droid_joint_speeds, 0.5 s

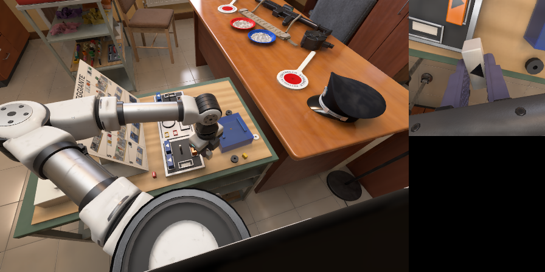R joints -49 97 100 139 93 78 -119, 539 -106 109, 0 0 -100, 49 -87 0, 19. Torso joints 608. Base. Camera 239 -19 667, 54 -15 -83, -26 -97 0

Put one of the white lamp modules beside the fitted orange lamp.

[-0.39, 0.01, 0.07, 0.07, 0.07, -0.03, -1.24, 1.00, 0.000, 0.000, 0.000, 0.000]
